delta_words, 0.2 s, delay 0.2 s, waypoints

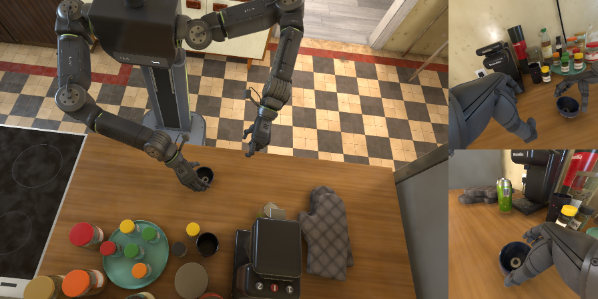R -17 907 328, 53 82 21, 37 0 -93, 78, tips 13 -6 104, 18 85 105, 3 84 106, -10 82 103, -24 80 90. L 119 777 382, -42 89 -18, -4 18 98, 37, tips 13 -5 94, 13 -73 95, 5 -37 62, -8 -34 55, -18 -33 50. Camera 962, 6 90 43, 100 -7 0

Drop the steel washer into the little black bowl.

R left 31 up 58 near 13 tipaway 0 open 3t500495499i500503499m500506500r500509500l500508496 L right 0 tipaway 0 close 1t500500500m500500500r500500500l500500500
